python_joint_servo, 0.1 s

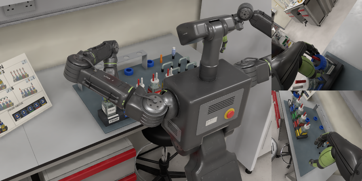R joints 68 94 -32 127 118 -79 -6, 309 -300 284, 1 0 -100, 69 72 1, 52, tips 15 13 125, 24 80 125, 6 80 126, -10 40 65, -21 39 59. L joints 110 35 -115 94 121 -111 -153, 397 235 149, 0 2 -100, 89 -46 -1, 49, tips 14 -12 124, 23 -75 126, 6 -75 125, -10 -43 56, -22 -42 51. Torso joints 461. Base. Camera -669 663 1038, 70 -38 -60, -49 -87 -2
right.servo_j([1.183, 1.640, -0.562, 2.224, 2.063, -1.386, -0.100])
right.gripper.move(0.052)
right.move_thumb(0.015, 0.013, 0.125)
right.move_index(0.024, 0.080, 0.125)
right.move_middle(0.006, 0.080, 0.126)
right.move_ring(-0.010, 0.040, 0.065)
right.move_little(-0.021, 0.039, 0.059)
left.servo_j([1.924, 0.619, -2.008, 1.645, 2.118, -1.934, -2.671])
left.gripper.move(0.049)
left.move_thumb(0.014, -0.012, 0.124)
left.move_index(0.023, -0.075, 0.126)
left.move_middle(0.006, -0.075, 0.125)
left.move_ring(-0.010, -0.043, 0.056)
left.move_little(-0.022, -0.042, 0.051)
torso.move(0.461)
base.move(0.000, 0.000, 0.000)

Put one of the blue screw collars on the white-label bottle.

right.move_little(-0.022, 0.040, 0.059)
left.servo_j([1.920, 0.616, -2.010, 1.642, 2.118, -1.935, -2.672])
left.gripper.move(0.055)
left.move_thumb(0.014, -0.007, 0.124)
left.move_index(0.023, -0.079, 0.126)
left.move_middle(0.006, -0.079, 0.125)
